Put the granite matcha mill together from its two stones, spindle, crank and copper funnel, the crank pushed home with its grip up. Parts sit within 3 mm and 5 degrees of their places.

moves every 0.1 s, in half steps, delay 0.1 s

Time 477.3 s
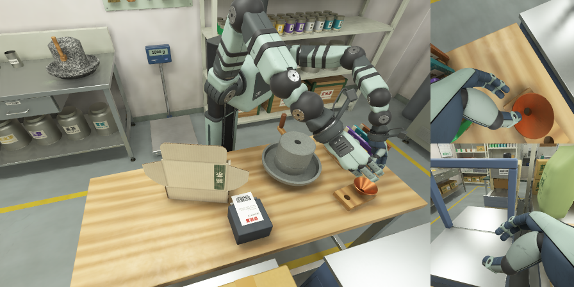C544 R593600331576565509511500401038t513514604i520565606m506565606r491534555e522540407 L659667385464566434425437478034t512484605i520438606m505437605r492466555e643593473

L498498502
hold
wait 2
L503512492t500494499i500504500m500503500
L506526485t500493499i500506500m500505500
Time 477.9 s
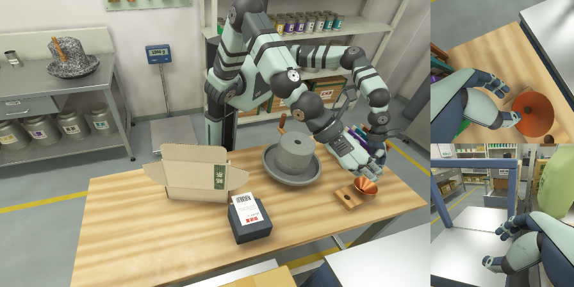C544 R593600331576565509511500401038t513514604i520565606m506565606r491534555e522540407 L659667385464566434425437478034t512484605i520438606m505438605r492466555e643594473

L503534478i500506500m500505500
L501534476498500500500t500496500i500504500m500505500
L497530477t500497499i500503499m500502499
L492524479t501488497i499507498m500506498r500500498
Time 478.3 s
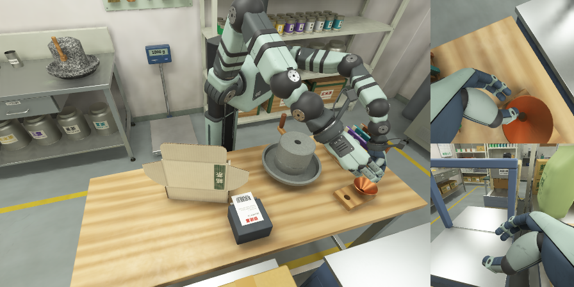C544 R593600331576565509511500401038t513514604i520565606m506565606r491534555e522540407 L660675380464566434425437479020t513477604i520444606m505444605r492466555e640599467

L490520483t500499500i500501500m500501500r500501500
L490514487t500497500i500502500m500502500r500500499
Lt499505502i501497501m500499501r500500501
L498500500m500499501
